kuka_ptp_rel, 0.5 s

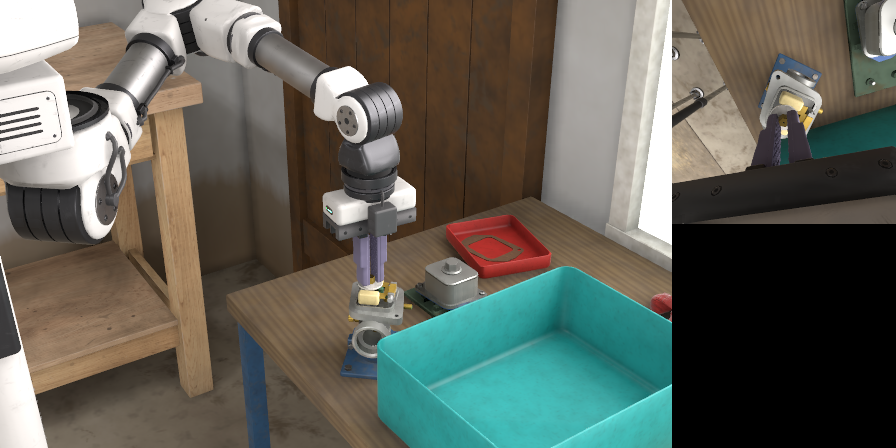R joints -48 109 88 129 74 79 -165, 587 -116 133, 0 0 -100, 100 -9 0, 10. Torso joints 614. Base. Camera 25 -997 758, 44 76 -47, 86 -52 -3

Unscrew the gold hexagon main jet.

PTP_REL {A1 -0.10, A2 -0.08, A3 -0.06, A4 -0.02, A5 -0.14, A6 -0.10, A7 -0.08}
GRIP(24.7)
